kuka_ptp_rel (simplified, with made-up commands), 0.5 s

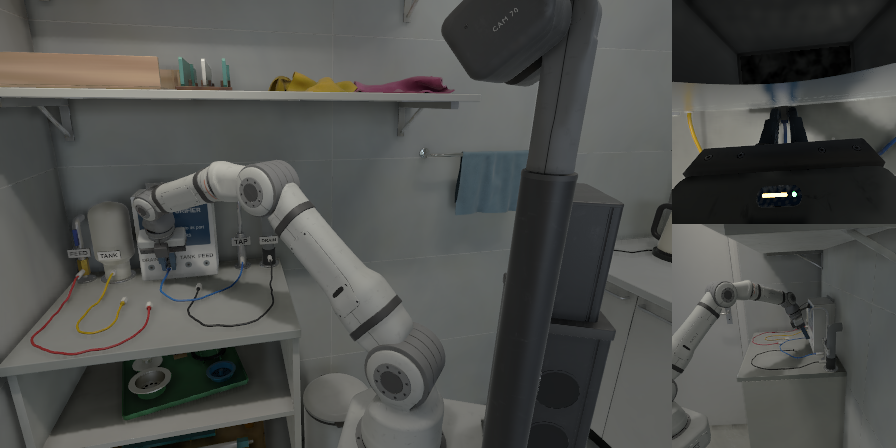R joints 18 42 67 -21 55 54, 729 -288 51, 20 -38 -90, -89 -46 0, 14. Torso joints 266. Base. Camera 45 600 488, 22 -93 -29, -97 -23 1

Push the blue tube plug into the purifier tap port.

PTP_REL {A1 -0.18, A2 -0.36, A3 0.30, A4 0.37, A5 0.37, A6 -0.08}
GRIP(0.0)
